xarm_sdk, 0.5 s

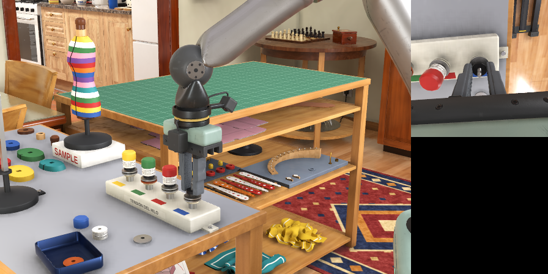R 513 137 74, 0 0 -100, -87 50 0, 22. Base. Camera 207 1084 465, 27 -92 -29, -96 -28 0
arm.set_servo_cartesian([513.5, 137.3, 73.9, 180.0, 0.0, -119.8])
arm.set_gripper_position(168)
base.move(0.0, 0.0, 0.0)

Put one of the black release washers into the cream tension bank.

arm.set_servo_cartesian([513.6, 137.0, 69.1, 180.0, 0.0, -119.8])
arm.set_gripper_position(269)
base.move(0.0, 0.1, 0.0)
